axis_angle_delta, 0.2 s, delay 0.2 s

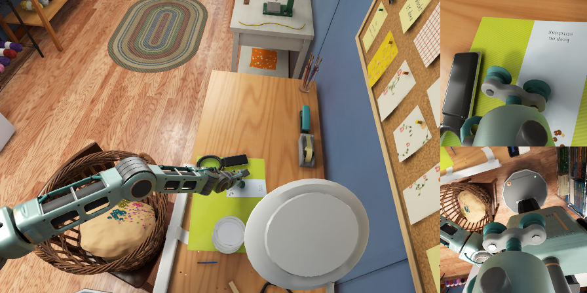R 311 61 643, 0 0 -100, 0 -100 0, 40. L 629 727 17, 50 51 -70, 20 -85 -49, 40. Camera 588 182 1030, -6 56 -83, 99 14 2

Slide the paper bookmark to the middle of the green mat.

right position: 0.0 0.0 0.0
left position: -3.1 -3.5 -0.3; rotation: 0.43 0.83 -0.34 0.2
